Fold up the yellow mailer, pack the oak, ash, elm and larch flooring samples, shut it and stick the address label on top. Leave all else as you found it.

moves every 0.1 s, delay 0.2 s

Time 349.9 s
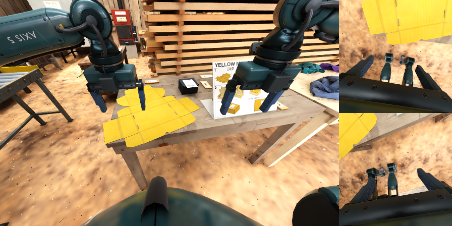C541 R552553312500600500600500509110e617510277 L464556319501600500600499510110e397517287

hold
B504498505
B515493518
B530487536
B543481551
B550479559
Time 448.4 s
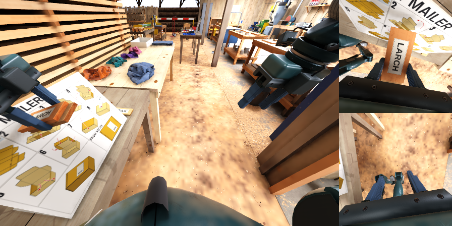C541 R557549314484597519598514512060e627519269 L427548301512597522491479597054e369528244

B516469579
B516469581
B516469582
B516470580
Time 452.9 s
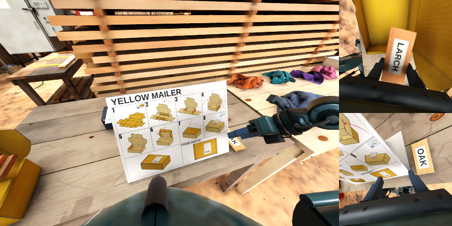C541 R567589318468589532593524527066e634545242 L375580275496599513471486595054e372545195

R523515516498499478500 L456527476485488511500e499492502
R509506506 L469532482488491509500e499495502
L484522491493495505500
R500499501 L495507498
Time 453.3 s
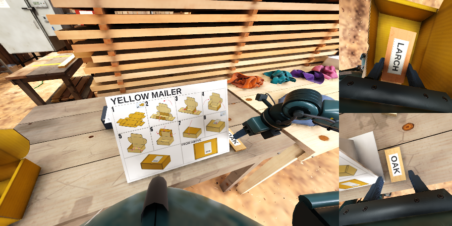C541 R575594323491595530596500528066e633540253 L359592265482598492458500591054e372543194

hold
hold
R499514499 L501524501
R499527499 L501546501
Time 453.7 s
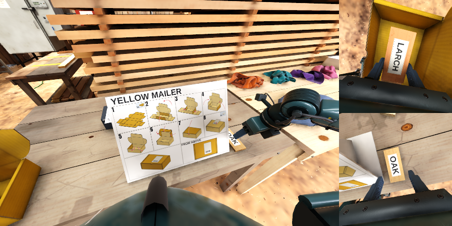C541 R575595323491595530596500528066e633539254 L358594266482598491457500590054e372542195

R499534499e500502502 L501542499e499500502
R500532500 L501523499
R500526500 L500511500
R500518500500501500479 L500506500500500500520
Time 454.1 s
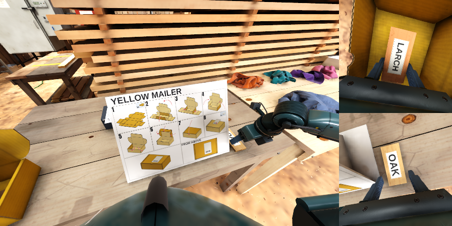C541 R575609323491595530596500528066e632540255 L358609265481598491457500590054e372542196

R500508500 L500503500
R500502499500500500500
hold
R500501500
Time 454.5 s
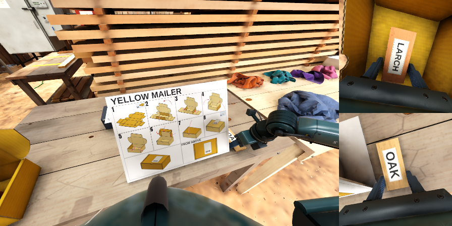C541 R575612323492595530596500527054e632540257 L358610266481598491457500590074e372542196

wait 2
R507485508500503502500 L500496501
R514472519499507503500 L500489501
R518475534498512504500 L500468500
R518486546496517504500 L501450501501500500500e503504493
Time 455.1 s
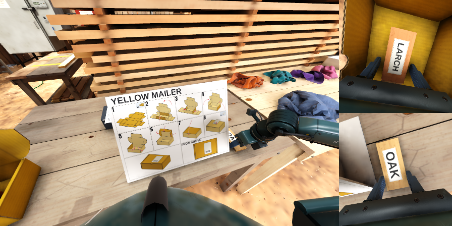C541 R578606327491595530597502523054e632540256 L358608266481598491457500590074e372542196

R515493553494518502500 L507445505503502499500e502507495
R510495554493516499500 L515451510507505497500
R508496555494513498500 L532464520513512492500
R509496556497510497500 L548474529519517487500
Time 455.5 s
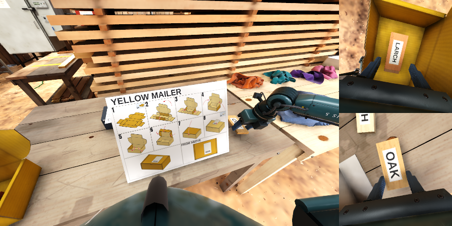C541 R584603347495597523600506498054e626534272 L361588268483599497460496592074e373544194

R508496557500507497500 L556476531518519485500e499509504
R506496558502505497500 L556474530513518486500e493505515
R504496559504503497500 L555473528506514489500e486499530
R503497555505502497500e464503534 L554473526501509492500
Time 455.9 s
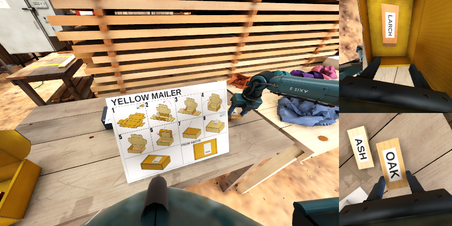C541 R586601368500598521599502487054e613532291 L380578278501598520479480596074e372547196

R501498534e475500522 L552473526499505495500
R501498513 L550472526499503498500
L549471524
R501500500501500500500 L548470525500501500500
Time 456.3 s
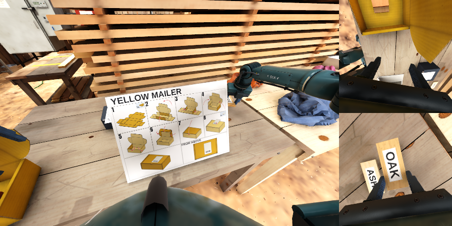C541 R587600386504597525599500485054e603532301 L405564291513597521489480597074e365540218

L547469526
L543470524501500501500
L527481515
L510493505
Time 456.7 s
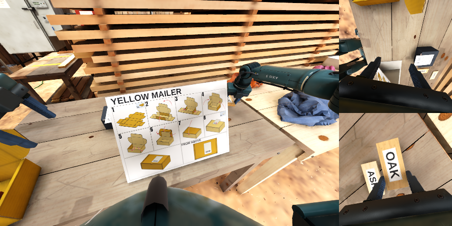C541 R587600386504597526599500485054e603532301 L422552300513597521490480598074e367530244

hold
L499500500
hold
hold
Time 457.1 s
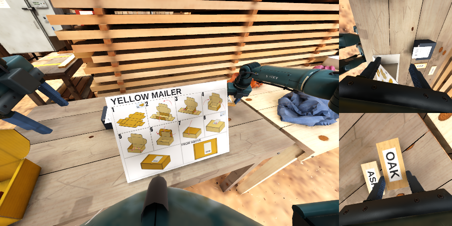C541 R587600386504597526599500485054e603532301 L427549302512597522490479597074e368529248

R501499500
L499501500
R501500500
hold
hold
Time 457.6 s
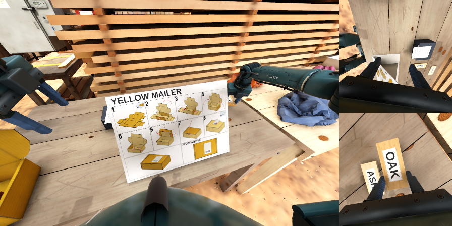C541 R588599386504597526599500485054e603532301 L427549303512597522490479597074e368529247

R483501502
R465502505
R455503507
R459505506
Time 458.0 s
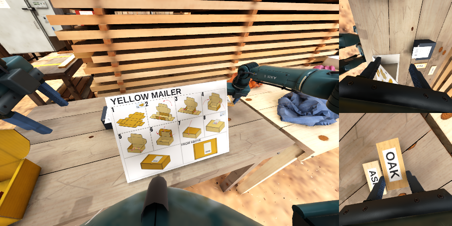C541 R578600388504597526599500485054e600532303 L427549303512597522490479597074e368529247

R470516504
R481526503
R491524502
R497514501500500500519
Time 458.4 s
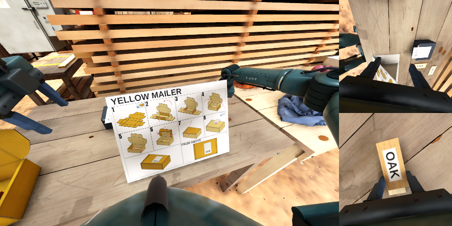C541 R567606389504597526599500485054e593535308 L427549303512597522490479597074e368529247

hold
hold
R500500500
hold
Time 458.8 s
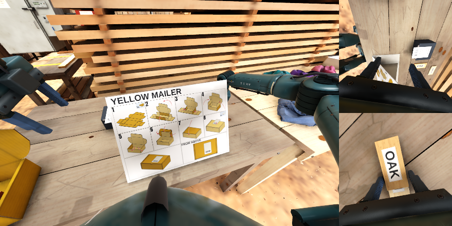C541 R567610389504597526599500485073e592537308 L427549303512597522490479597074e368529247

hold
R500501500
R500504500
R500508500500500500472
R500507500
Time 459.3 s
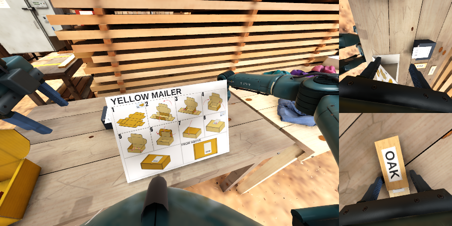C541 R567611389504597526599500485073e592537308 L427549303512597522490479597074e368529247

hold
hold
hold
hold
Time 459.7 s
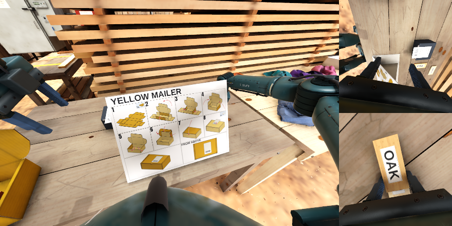C541 R567612390504597526599500485054e591538309 L427549303512597522490479597074e368529247

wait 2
R506480492499505505500
R513460481498511510500
R520452469498519516500
R523458459496524519500e549484458
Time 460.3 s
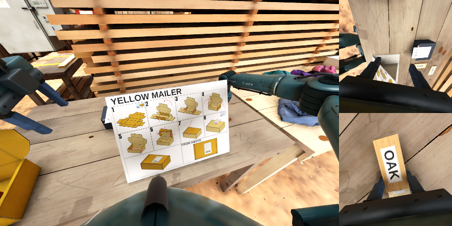C541 R570602384498597524596509474054e597534305 L427549303512597522490479597074e368529247

R521461453495527521500e548487452
R516461450495528520500
R512461449496527514500
R509461449497525507500
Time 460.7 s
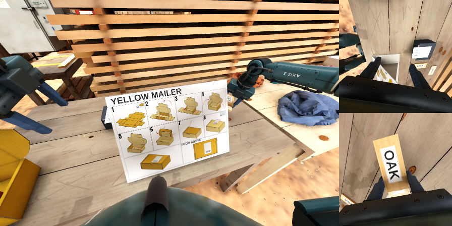C541 R577588367481595523577529443054e617529286 L427549303512597522490479597074e368529247

R502462448496524503500
R496463447495522501500
R487464448495521501500
R479466451495520502500
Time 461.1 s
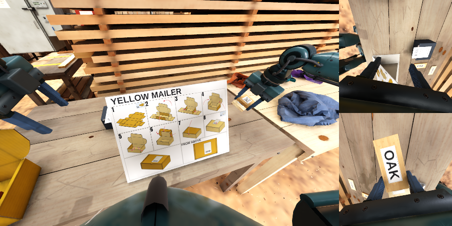C541 R579572346483595525550530419054e627529269 L427549303512597522490479597074e368529247

R471468452494519503500
R466469453494518504500e498486498
R462470456494517505500
R463472459494516505500
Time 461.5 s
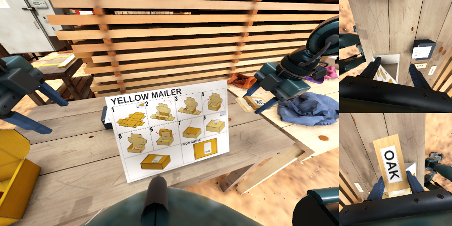C541 R567558326485596522525525406054e628527264 L427549303512597522490479597074e368529247

R476483474496510503500
R491494490
hold
hold
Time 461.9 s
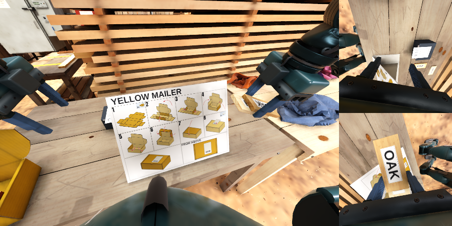C541 R557551315484597520509521403054e627522266 L427549303512597522490479597074e368529247

R500499500
hold
R499499500
R499499500
R499499500
R500499500
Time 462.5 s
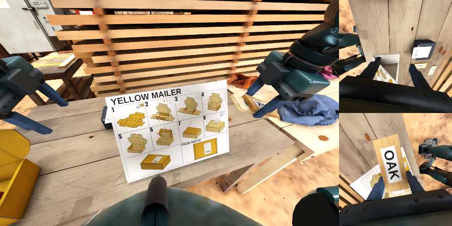C541 R557551315484597519509521403054e627522266 L427549303512597522490479597074e368529247

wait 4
B499501500
B498503500
B497504500
B496505500
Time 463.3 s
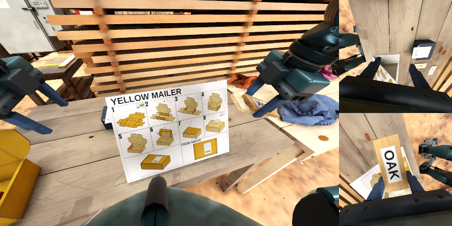C541 R557551315484597519509521403054e626521266 L427549303512597522490479597074e367529247

B496506500
B495507500
B494508500
B494508500
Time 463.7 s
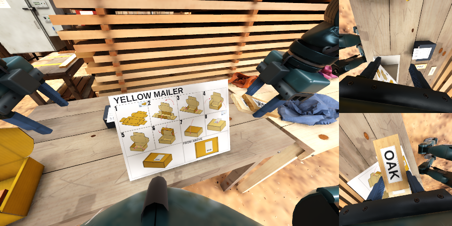C541 R557551315484597520509521403054e626521266 L427549303512597522490479597074e367529247

B494508500
B494509500
B494509500
B494508500
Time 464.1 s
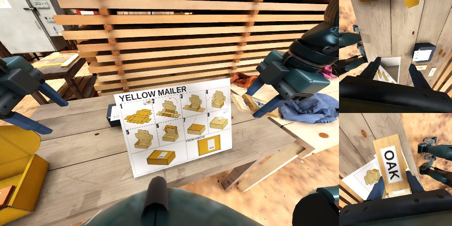C541 R557551315484597520509521403054e626522266 L427549303512597522490479597074e367529247

B495507500
B496506500
B496506500
B496505500
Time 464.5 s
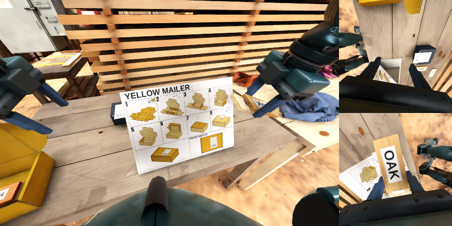C541 R557551315484597520509521403054e626522266 L427549303512597522490479597074e367529247

B497504500
hold
hold
B500501500
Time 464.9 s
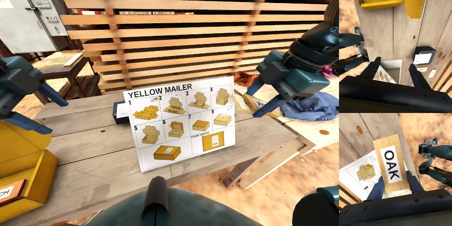C541 R557551315484597520509521403054e627522266 L427549303512597522490479597074e368529247

B499502500
B497503500
B496504500
B496506500
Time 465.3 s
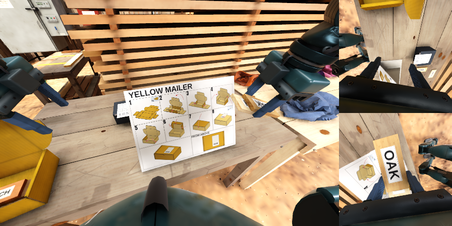C541 R557551315484597520509521403054e626521266 L427549303512597522490479597074e368529247

B496507500
B495508499
B494508499
B494508500
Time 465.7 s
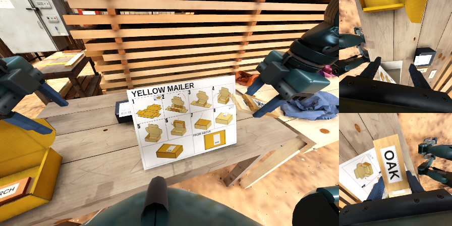C541 R557551315484597520509521403054e626521266 L427549303512597522490479597074e367529247

B494508501
B494509500
B494509500
B494508500
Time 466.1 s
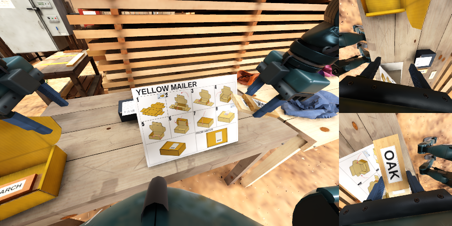C541 R557551315484597520509521403054e626521266 L427549303512597522490479597074e367529247

B495507500
B496506500
B496505500
B497504500
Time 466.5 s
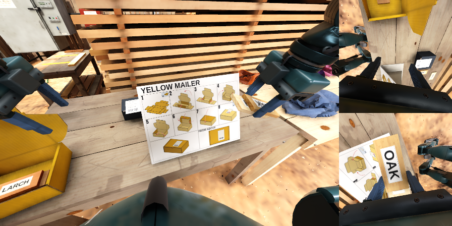C541 R557551315484597520509521403054e627521266 L427549303512597522490479597074e368529247

hold
hold
B499501500
hold
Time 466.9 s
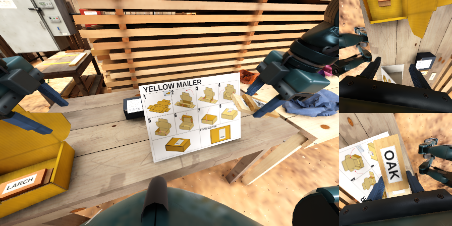C541 R557551315484597520509521403054e627521266 L427549303512597522490479597074e368529247

B498503500
B497504500
B496505500
B495506500
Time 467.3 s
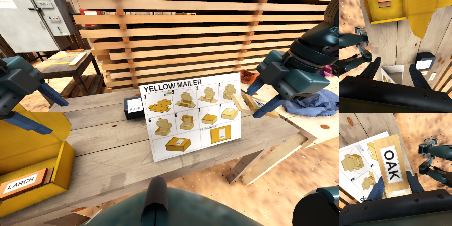C541 R557551315484597520509521403054e626521266 L427549303512597522490479597074e367529247

B495507500
B495508500
B494509500
B494509500
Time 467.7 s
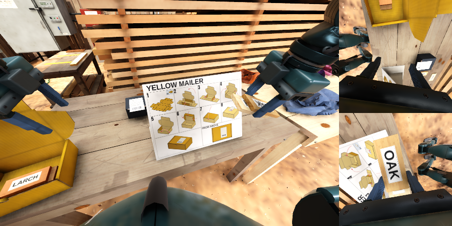C541 R557551315484597520509521403054e627521266 L427549303512597522490479597074e368529247

B494508500
B494508500
B494508500
B495508500
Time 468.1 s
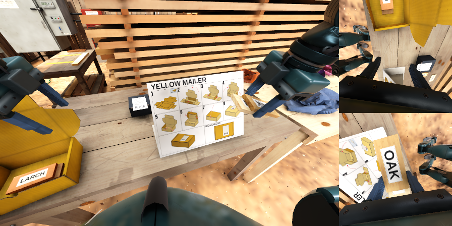C541 R557551315484597520509521403054e626521266 L427549303512597522490479597074e367529247

B495507500
B496506500
B496505500
B497504500
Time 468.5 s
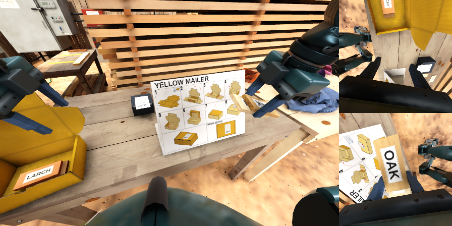C541 R557551315484597520509521403054e627521266 L427549303512597522490479597074e368529247

hold
hold
B500500500
B499502500
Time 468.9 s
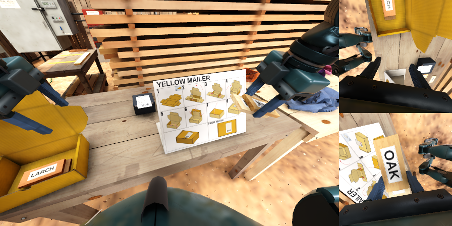C541 R557551315484597520509521403054e627522266 L427549303512597522490479597074e368529247

B498503500
B497504500
B496505500
B495507499
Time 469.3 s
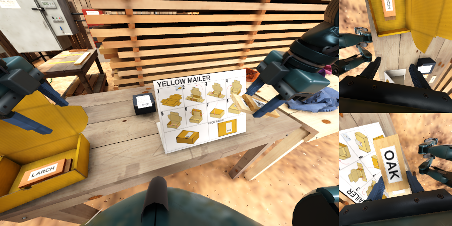C541 R557551315484597520509521403054e627521266 L427549303512597522490479597074e368529247

B495508499
B494508500
B494508501
B494508500
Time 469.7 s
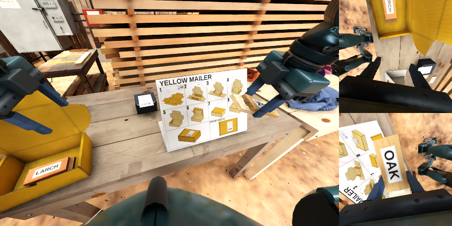C541 R557551315484597520509521403054e626521266 L427549303512597522490479597074e367529247

B494509500
B494509500
B494508500
B495507500
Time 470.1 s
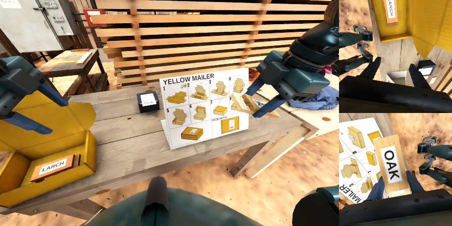C541 R557551315484597520509521403054e627521266 L427549303512597522490479597074e368529247

B496506500
B496505500
B497504500
B498503500
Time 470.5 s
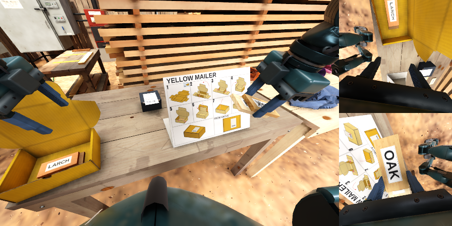C541 R557551315484597520509521403054e626521266 L427549303512597522490479597074e367529247

B499502500
hold
B499501500
B498502500
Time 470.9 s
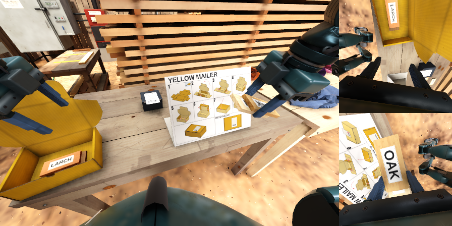C541 R557551315484597520509521403054e627521266 L427549303512597522490479597074e368529247

B497504500
B497505500
B496506500
B495507500
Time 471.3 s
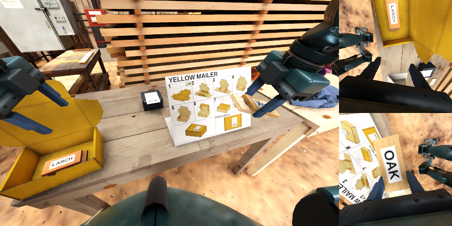C541 R557551315484597520509521403054e627521266 L427549303512597522490479597074e368529247

B495507500
B494508500
B494508500
B494509500
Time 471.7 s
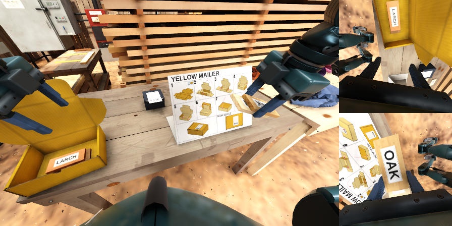C541 R557551315484597520509521403054e627521266 L427549303512597522490479597074e368529247

B494509500
B494508500
B494507500
B495507500
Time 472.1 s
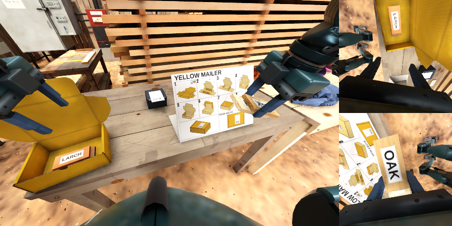C541 R557551315484597520509521403054e627521266 L427549303512597522490479597074e368529247

B496507499
B497506500
B497504500
B498502500
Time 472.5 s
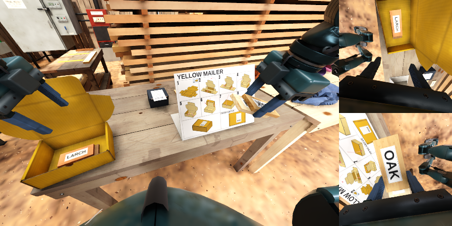C541 R557551315484597520509521403054e627521266 L427549303512597522490479597074e368529247

hold
B499501500
B498503500
B496505500
